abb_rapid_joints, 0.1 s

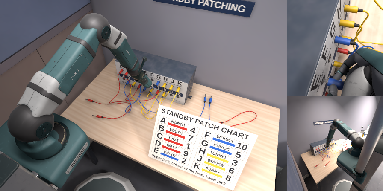R joints 7 62 93 0 110, 676 -51 131, 58 50 -64, -9 -75 -66, 2, tips 17 33 107, 18 56 110, 7 45 63. Torso joints 792. Base. Camera -69 -433 963, 58 30 -76, 42 -91 -5
MoveAbsJ [7.2,62.1,93.5,0.0,109.8], vmax, fine, tool0;
g_MoveTo 2.2;
Set_thumb [17.3,33.4,106.7];
Set_index [18.3,55.8,109.7];
Set_middle [6.6,45.4,62.6];
Set_torso [792.4];
Set_base [0.0,0.0,0.0];

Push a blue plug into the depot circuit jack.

MoveAbsJ [7.0,62.6,92.7,-1.3,110.4], vmax, fine, tool0;
g_MoveTo 0.0;
Set_thumb [20.5,52.5,94.4];
Set_index [24.4,31.2,90.3];
Set_middle [6.6,45.5,62.0];
Set_base [0.2,0.0,0.0];
